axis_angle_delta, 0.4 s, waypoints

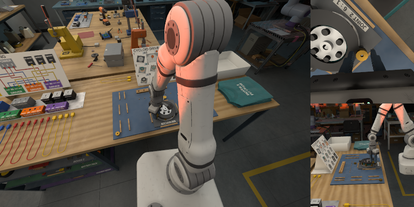R 399 88 74, -3 0 -100, -81 58 2, 38. Base. Head -6 52. Camera -2 142 708, 61 -7 -79, -11 -99 0

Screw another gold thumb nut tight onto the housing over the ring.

position: 0.5 -0.2 1.7; rotation: 0.00 -0.01 1.00 3.5
base: 0.0 0.0 0.0
